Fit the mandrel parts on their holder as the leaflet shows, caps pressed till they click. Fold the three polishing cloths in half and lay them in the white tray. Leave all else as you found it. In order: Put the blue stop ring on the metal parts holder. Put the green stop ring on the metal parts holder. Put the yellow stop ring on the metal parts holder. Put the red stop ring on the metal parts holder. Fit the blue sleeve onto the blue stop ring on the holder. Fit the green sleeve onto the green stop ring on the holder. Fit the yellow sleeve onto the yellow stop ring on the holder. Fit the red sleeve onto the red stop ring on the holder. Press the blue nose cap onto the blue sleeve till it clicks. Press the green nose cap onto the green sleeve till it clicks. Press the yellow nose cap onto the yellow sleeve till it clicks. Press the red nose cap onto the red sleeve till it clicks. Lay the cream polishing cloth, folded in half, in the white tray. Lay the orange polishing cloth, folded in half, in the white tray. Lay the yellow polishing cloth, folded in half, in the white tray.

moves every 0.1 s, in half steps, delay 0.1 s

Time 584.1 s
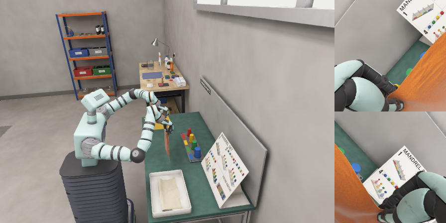C527 R494699567500600500599500514000t512533606i518541605m503542605e449699508 L487699620500600501401500488000t513468605i520461605m504461606e421670678

B500480500
B500469500
B499458500
B499450500
B500444500
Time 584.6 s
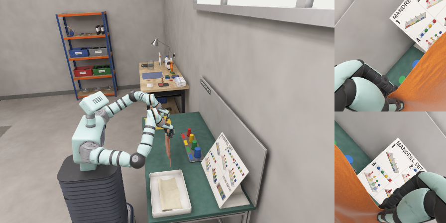C527 R496699551500600500599500514000t512533606i518541605m503542605e450699494 L489699605500600500401500488000t513468605i520461605m504461606e423670664

B500439500
B499435500
B499434500
B499435500
B499438500
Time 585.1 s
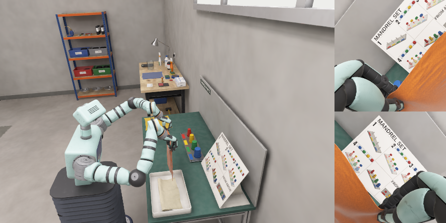C527 R500699517500600500599500515000t512533606i518541605m503542605e454699461 L493699570500600501401500488000t513468605i520461605m504461606e426671631

B500442499
B500449499
B500457500
B500466500
B499476500
